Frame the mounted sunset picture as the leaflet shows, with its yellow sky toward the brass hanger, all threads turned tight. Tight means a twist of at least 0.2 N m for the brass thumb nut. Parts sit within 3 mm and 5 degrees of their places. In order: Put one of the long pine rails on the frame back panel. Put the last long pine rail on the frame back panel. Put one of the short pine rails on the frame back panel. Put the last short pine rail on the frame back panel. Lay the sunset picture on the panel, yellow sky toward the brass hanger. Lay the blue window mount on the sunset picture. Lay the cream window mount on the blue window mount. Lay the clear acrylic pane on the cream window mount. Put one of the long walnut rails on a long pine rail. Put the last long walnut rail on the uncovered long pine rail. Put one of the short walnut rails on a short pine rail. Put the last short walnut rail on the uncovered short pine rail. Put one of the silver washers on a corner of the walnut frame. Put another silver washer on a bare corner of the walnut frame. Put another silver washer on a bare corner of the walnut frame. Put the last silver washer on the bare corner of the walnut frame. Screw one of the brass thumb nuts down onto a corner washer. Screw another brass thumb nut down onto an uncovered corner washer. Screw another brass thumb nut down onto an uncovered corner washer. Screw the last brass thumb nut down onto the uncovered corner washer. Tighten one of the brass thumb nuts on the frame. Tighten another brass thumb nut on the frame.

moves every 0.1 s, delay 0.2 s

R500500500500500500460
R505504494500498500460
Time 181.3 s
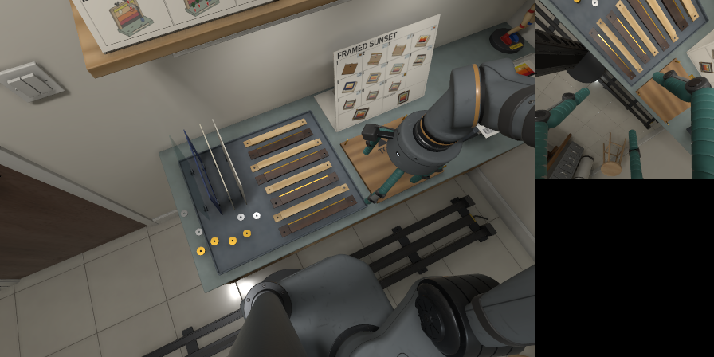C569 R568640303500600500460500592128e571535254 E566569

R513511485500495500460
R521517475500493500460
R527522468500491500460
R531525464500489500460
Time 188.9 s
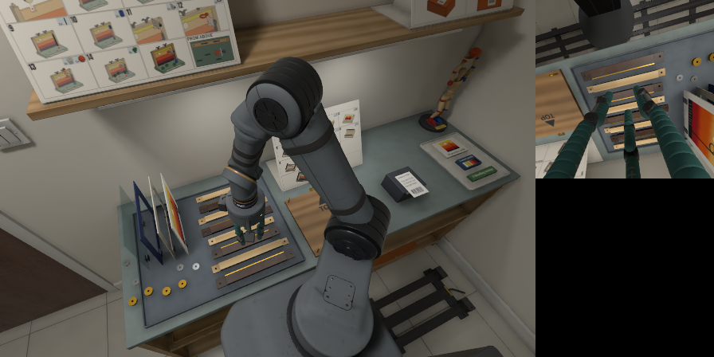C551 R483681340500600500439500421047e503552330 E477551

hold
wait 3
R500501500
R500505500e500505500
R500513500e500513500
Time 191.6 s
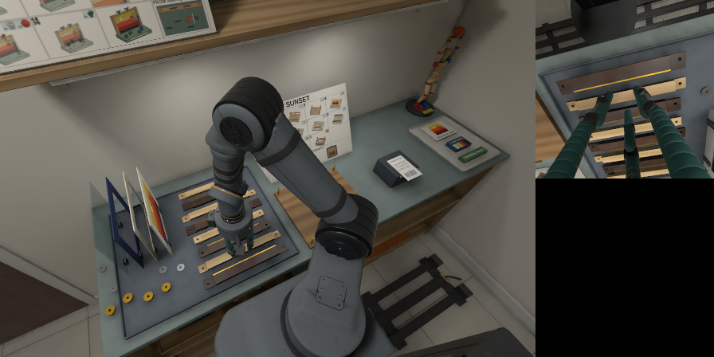C550 R479691338500600500444500417047e492560332 E474550

hold
hold
R500500500
hold
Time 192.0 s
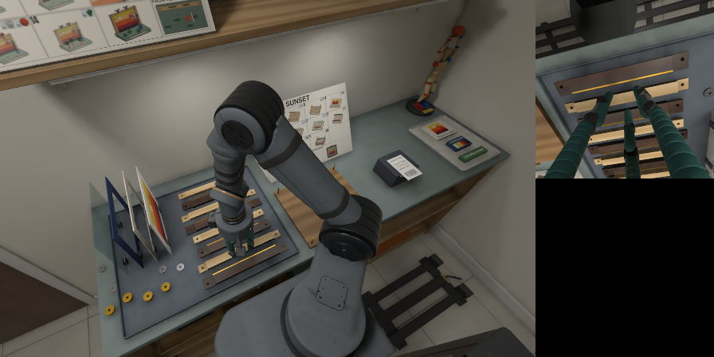C550 R478691338500600500444500417047e493560332 E474550

hold
R501509501
R501518502
R501520501
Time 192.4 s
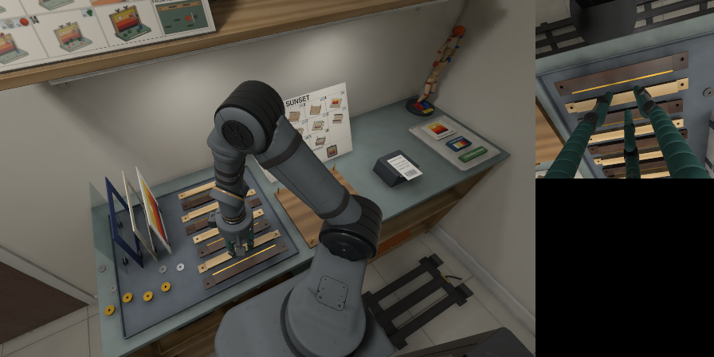C550 R478691338500600500444500417047e493560332 E474550

R500516500
R500509500
Re509504494
R500500500501499500500
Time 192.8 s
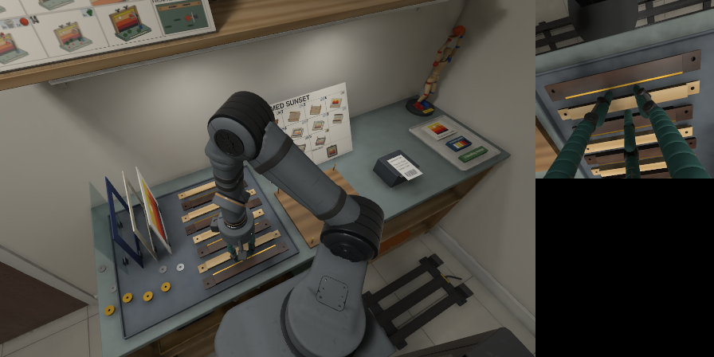C550 R479699339500600500444500417047e489567334 E474550

hold
hold
Re506500499
Re506502499
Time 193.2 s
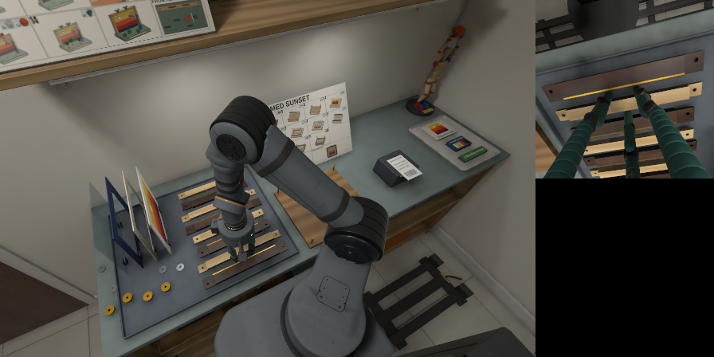C550 R479699339500600500445500417047e490568333 E474550

Re506501499
Re506501499
Re506501499
R500500500500500500481
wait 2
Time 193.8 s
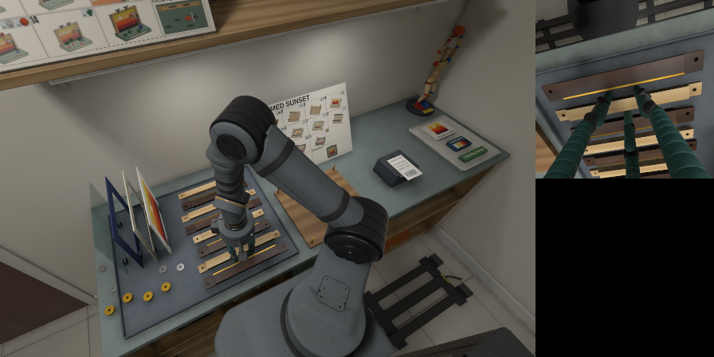C550 R479699339500600500445500417047e490568333 E474550

hold
hold
hold
hold
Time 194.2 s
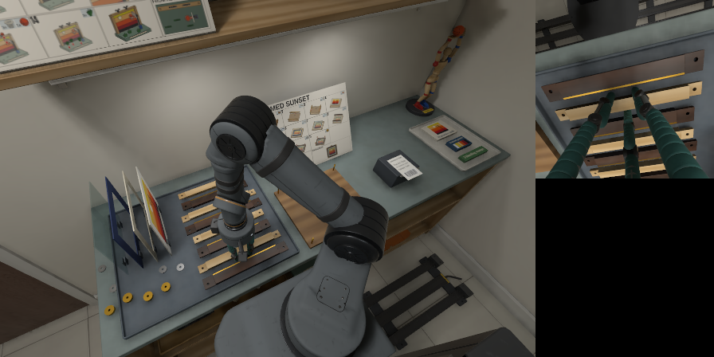C550 R479699339500600500445500417039e490568333 E474550

hold
hold
hold
R500487500
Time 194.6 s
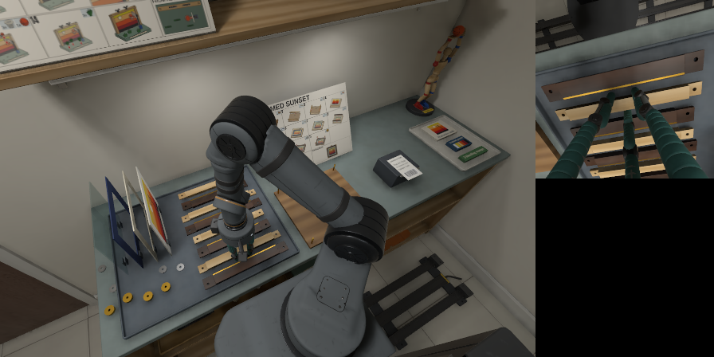C550 R479699339500600500445500417038e490568333 E474550

R502474500
R512466503
R524466506
R537478510
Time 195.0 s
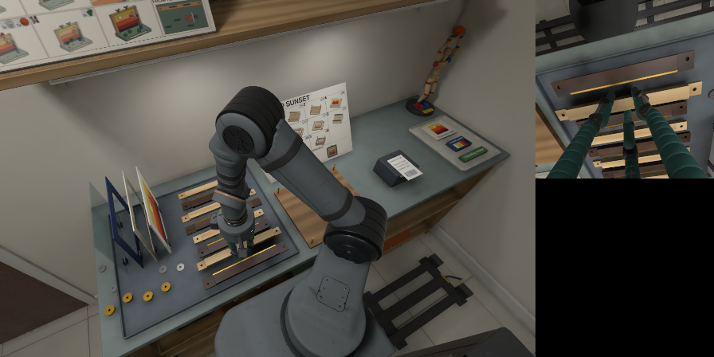C550 R480692339500600501445500417038e493563332 E474550

R546493513
R550499515
R551500515
R551500514
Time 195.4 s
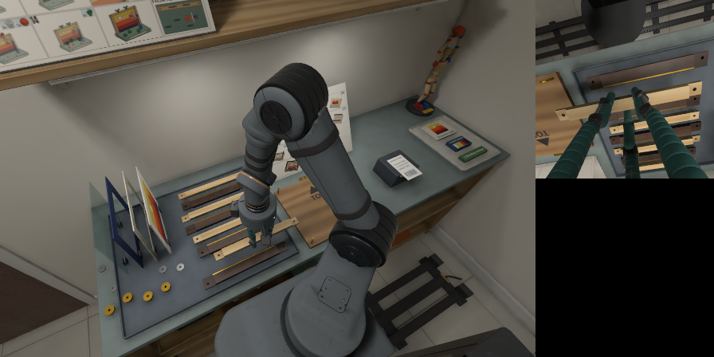C550 R496684343499600500445500417038e509554333 E474550

R551500514
R550500515
R550499515
R551499515500499499500
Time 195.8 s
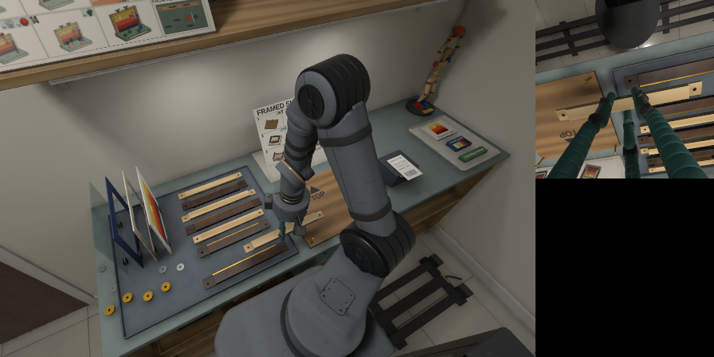C550 R519684349499600500445500417038e524553338 E474550

R551500515e550508485
R551500515e549511480
R553498513e542507492
R551499514
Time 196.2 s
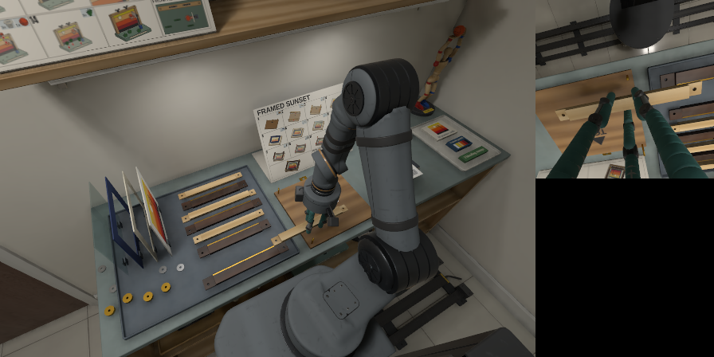C550 R540685355500600499446500416038e543554338 E474550

R546501515
R538503511
R527505507
R513504505
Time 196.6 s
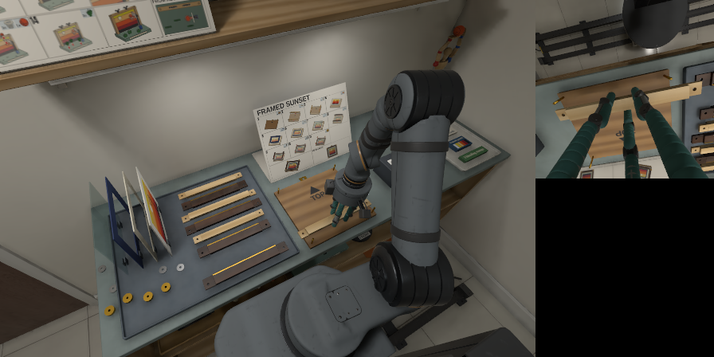C550 R561684361499600500446499416038e560556337 E474550

R503501503
hold
hold
hold
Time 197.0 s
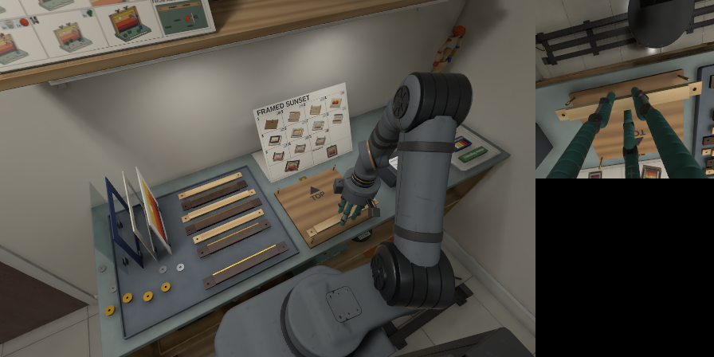C550 R567686362500600500446500416038e565558338 E474550

hold
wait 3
R503504494
R505508489
R504508491
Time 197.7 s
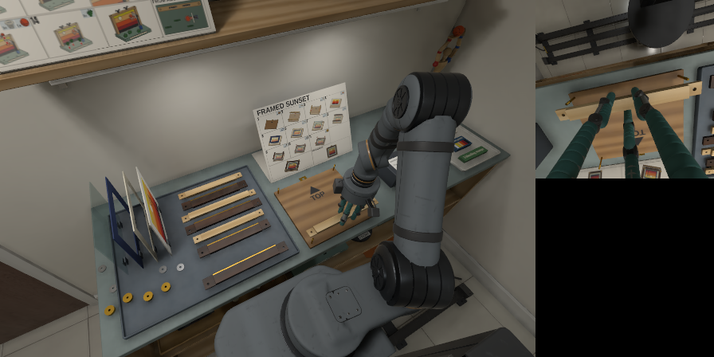C550 R566686363500600500446500416038e565558338 E474550

R502507497e501503508
R500506500
R499506501
hold
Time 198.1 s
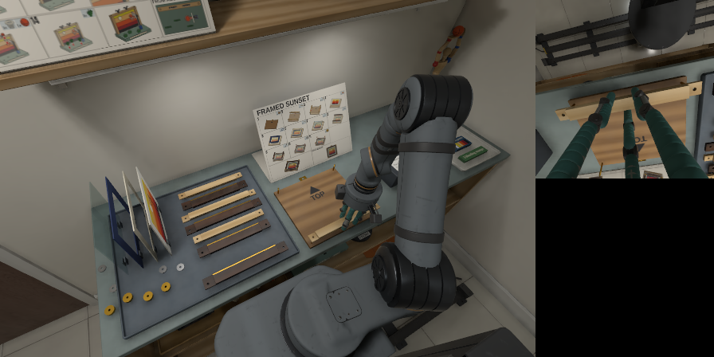C550 R568689360500600500446500416038e566559340 E474550

R500501500
hold
hold
hold
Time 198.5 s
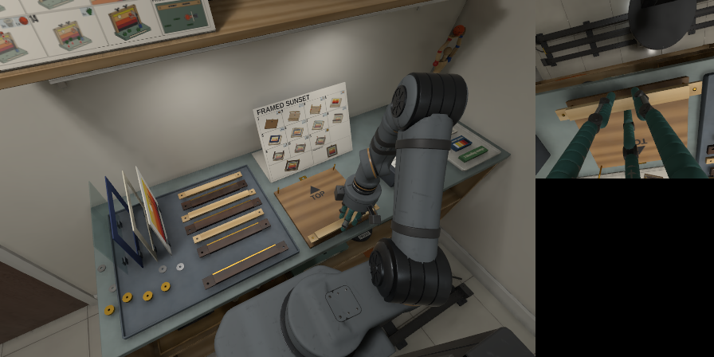C550 R568690360500600500446500416038e566560341 E474550

R500505499
R501510498
R501512499
R500513500
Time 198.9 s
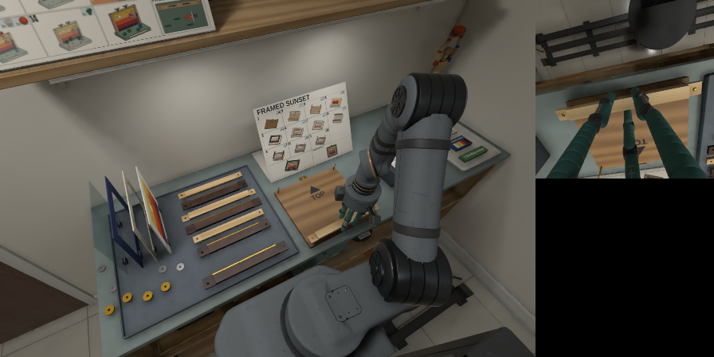C550 R568691359500600500446500416038e566561342 E474550

R500511500
R500508500
R500504500
hold
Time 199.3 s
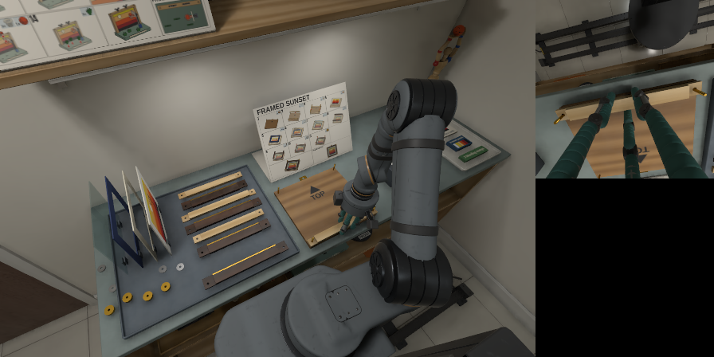C550 R568696359500600500446500416038e566565345 E474550

hold
hold
hold
R500501500500500500511
hold
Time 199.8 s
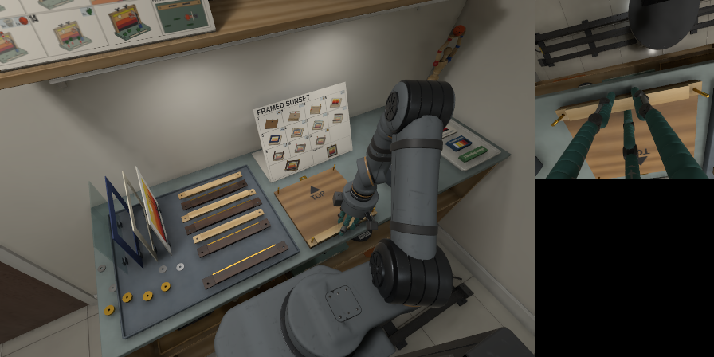C550 R568697359500600500446500416038e566566346 E474550

hold
hold
hold
hold
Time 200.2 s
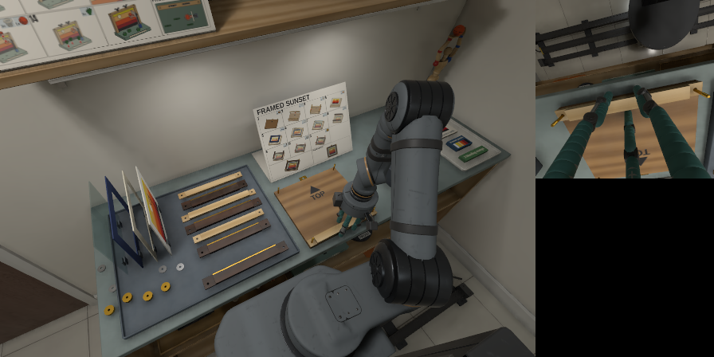C550 R568697359500600500446500416049e566566346 E474550

R500487500
R498473500
R485467503
R470470506
R457482509
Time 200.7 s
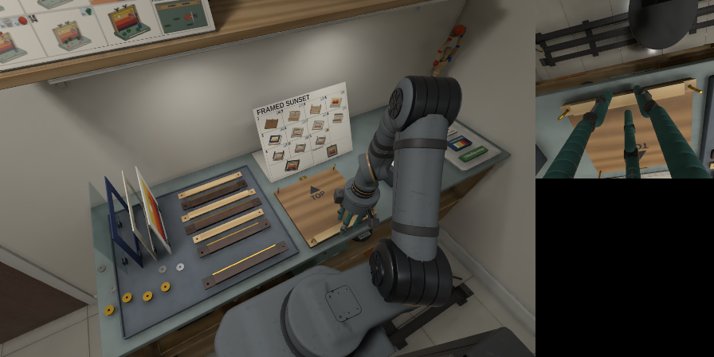C550 R568692359500600501446500416049e566561342 E474550

R450494510
R447500511
R447500512
R447500511
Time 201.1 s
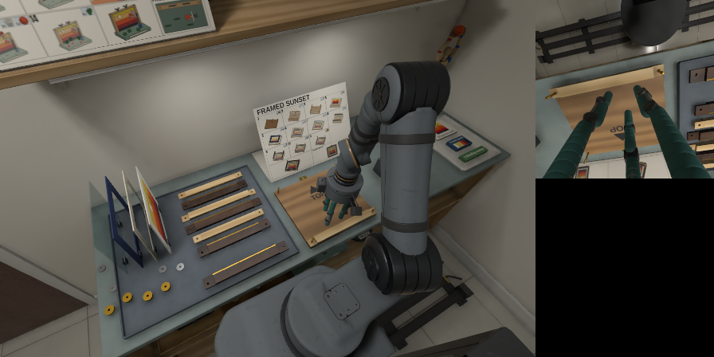C550 R551683363500600500446501416049e553555341 E474550

R447500511500500501500
R448500511
R448500511
R448500511e468509505
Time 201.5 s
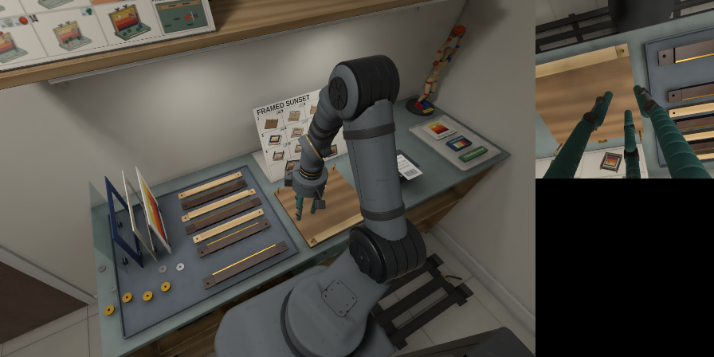C550 R528683368501600500445500416049e536556345 E474550

R447500511
R448500511
R448500512500501501500
R448500512
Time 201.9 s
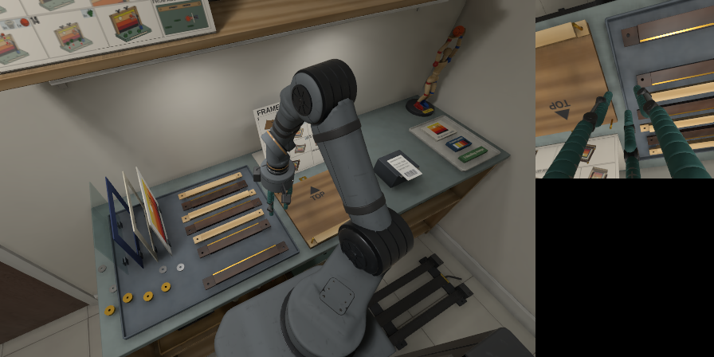C550 R505684373501600500445500416049e521559348 E474550

R448500511
R448500511
R448500511
R449503511
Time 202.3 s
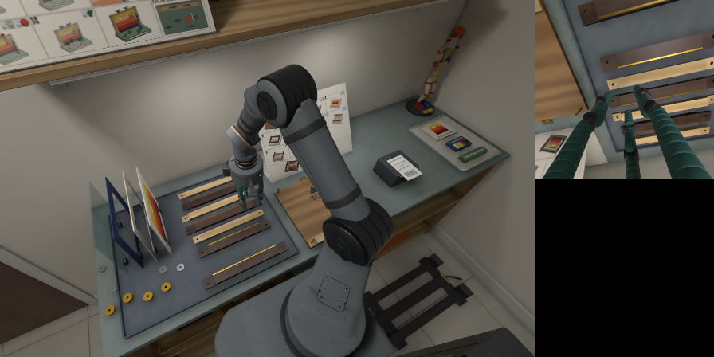C550 R482684379500600499445500417049e506564351 E474550

R454508510
R469515507
R484520504
R495514502
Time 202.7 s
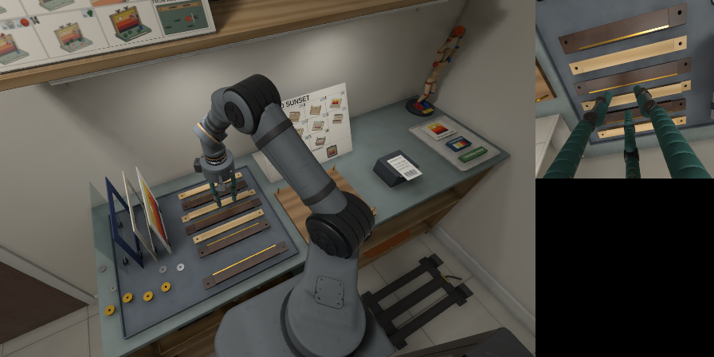C550 R461686383501600499445500417049e491571355 E474550

hold
hold
hold
hold
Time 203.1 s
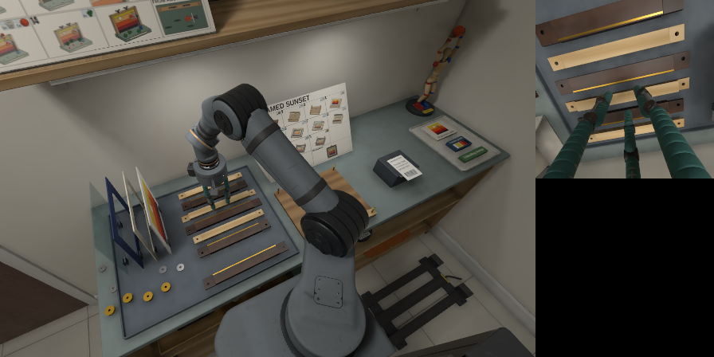C550 R456691384500600500445500417049e486575356 E474550

hold
hold
R500509500
R500518501
R500521501
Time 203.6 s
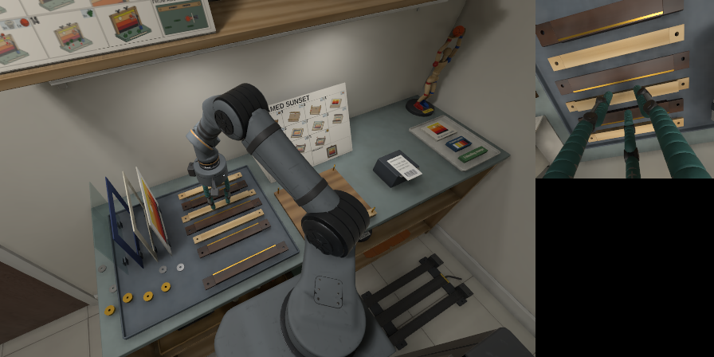C550 R456691384500600500445500417049e487575356 E474550

R500517500
R500509499
R500503500
hold
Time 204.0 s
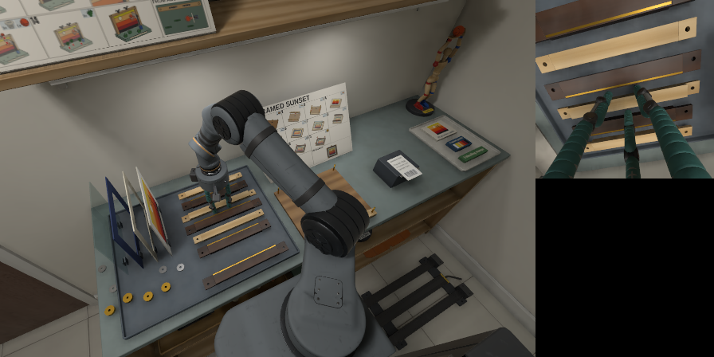C550 R457699384500600500445500417049e485580358 E474550

hold
hold
R500500500500500500479
hold
hold
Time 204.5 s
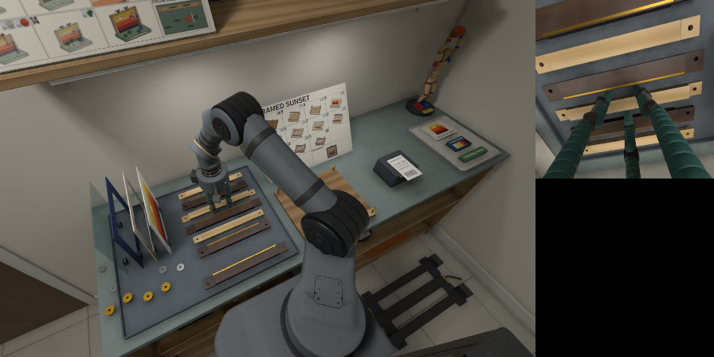C550 R456700385500600500445500417049e485581358 E474550

hold
hold
hold
hold
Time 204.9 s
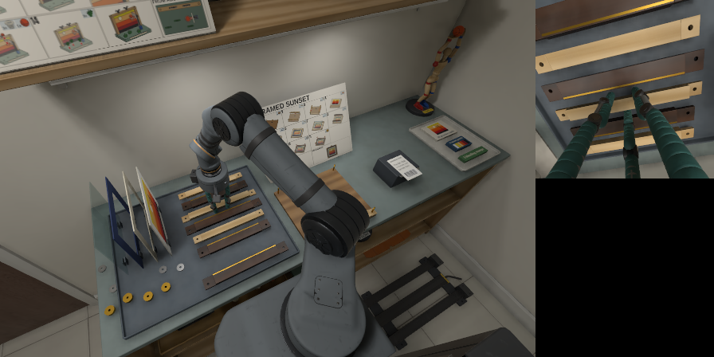C550 R456700385500600500445500417039e485581358 E474550

hold
hold
hold
R500487500
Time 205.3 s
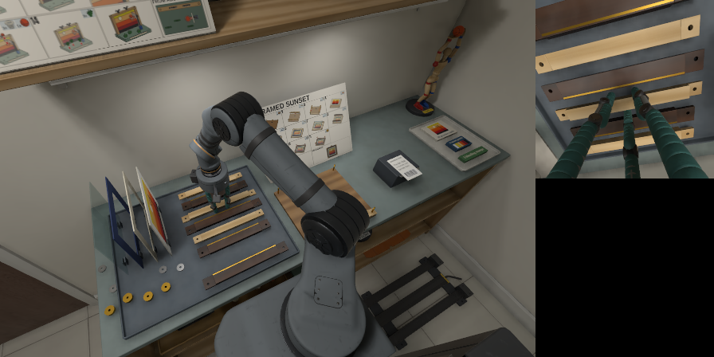C550 R456700385500600500445500417038e484581358 E474550

R502474500
R510465503
R521465507
R534477513e530484501
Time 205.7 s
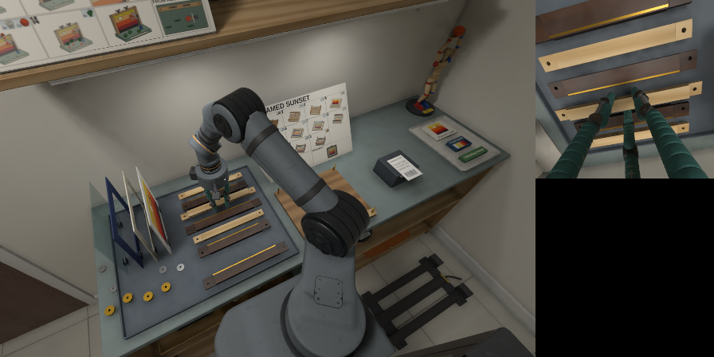C550 R457694385500600500445500417038e486577357 E474550

R544491517e534494506
R548499519
R548500518
R548500518
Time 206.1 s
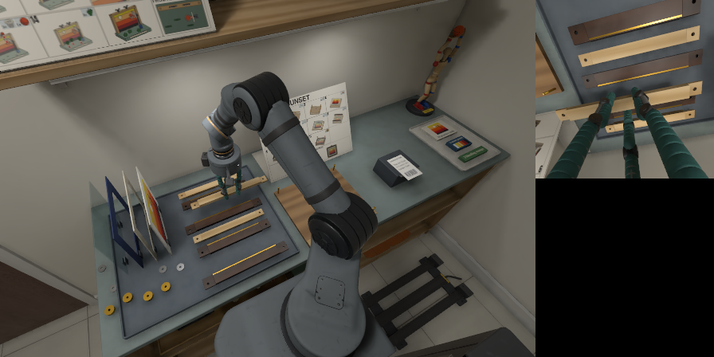C550 R470684390500600500445500417038e499569357 E474550

R548500518
R548500518
R548500518
R548500518
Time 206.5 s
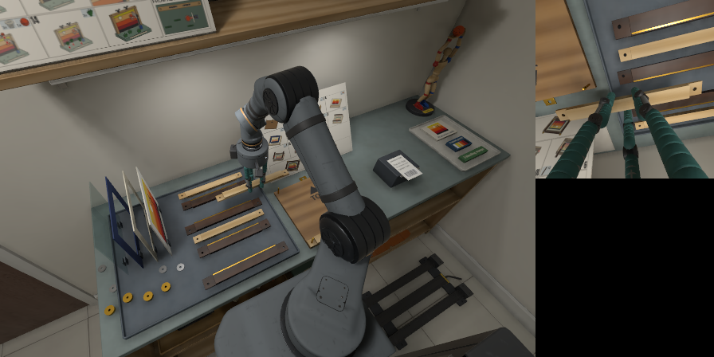C550 R491684397499600500445499417038e513568361 E474550

R548500518
R548500519501500499500
R547500519
R547500518
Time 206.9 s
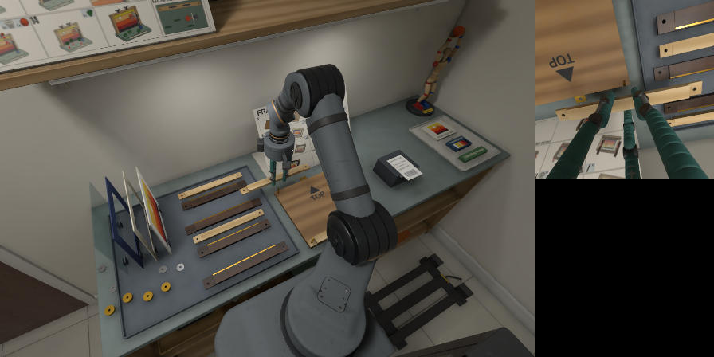C550 R513684405499600500445499417038e526569365 E474550

R545500517
R537503513
R525505509
R512504505
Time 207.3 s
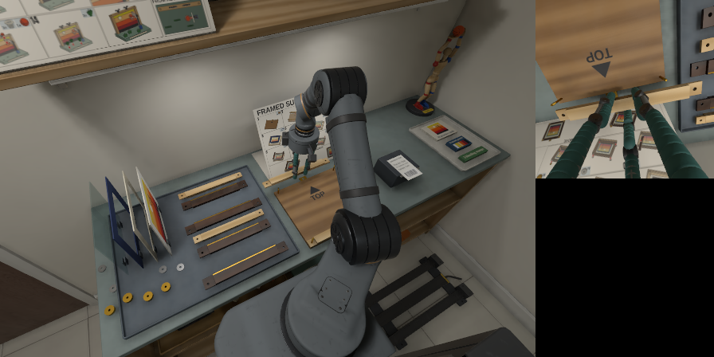C550 R533684413500600500445500417038e539572368 E474550

hold
R500499500500499500500
R499499500500499500500
hold
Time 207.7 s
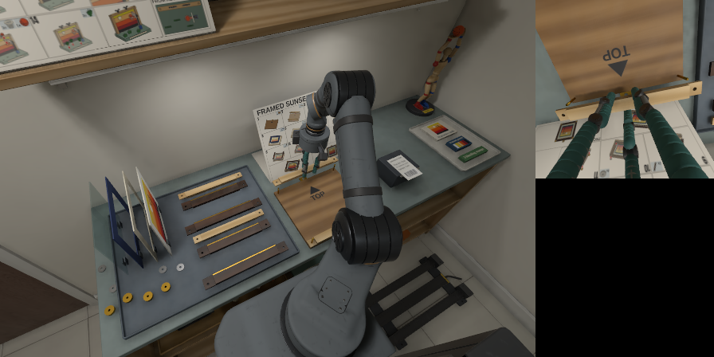C550 R540685415500600500445500417038e543574370 E474550

hold
hold
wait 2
R503505494
R506509490
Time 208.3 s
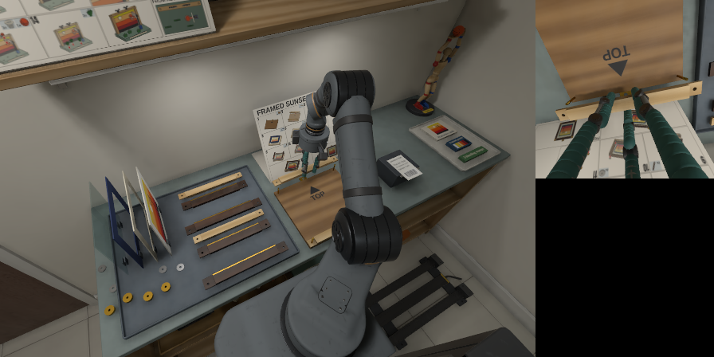C550 R540685415500600500446500416038e543574370 E474550

R505510492
R502508497
R500507500
R500506500
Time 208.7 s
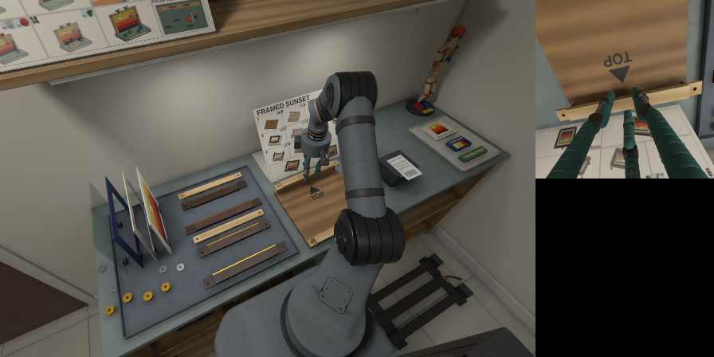C550 R541689412500600500446500416038e544574369 E474550

R500504500
R500501500
hold
hold
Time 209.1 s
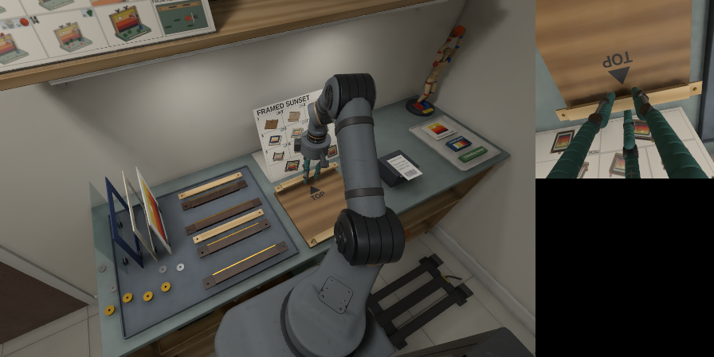C550 R542691412500600500446500416038e544576370 E474550

hold
R500504500
R500510501
R499513501
R499513501
R500511501e502510500
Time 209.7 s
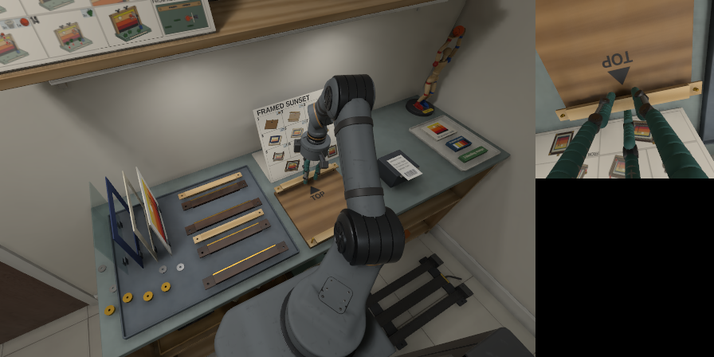C550 R542693412500600500446500416038e544577371 E474550

R500508501e502509500
R500504501e500502501
Re499500502
hold
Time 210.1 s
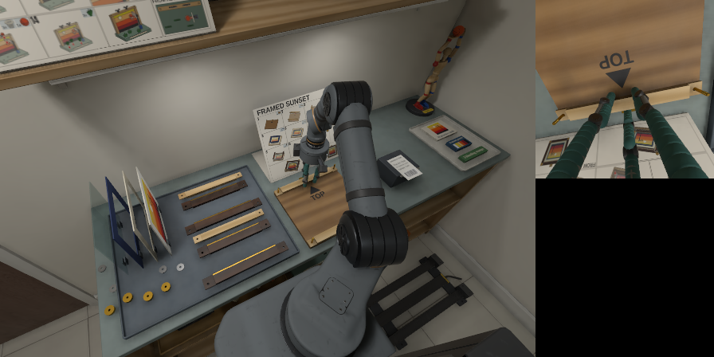C550 R542698412500600500446500416038e544581372 E474550

hold
hold
R499501501501500500511
hold
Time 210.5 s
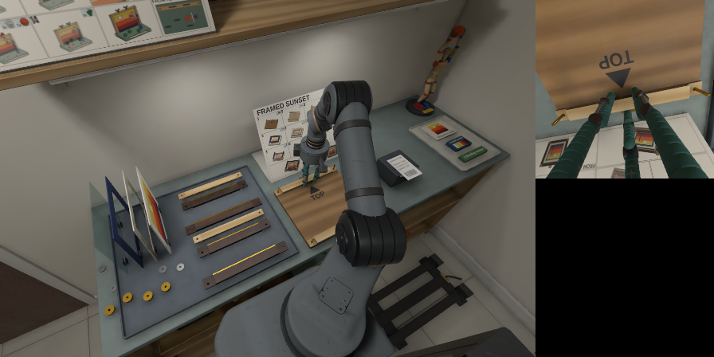C550 R542698413500600500446500416038e544581372 E474550

hold
hold
hold
hold
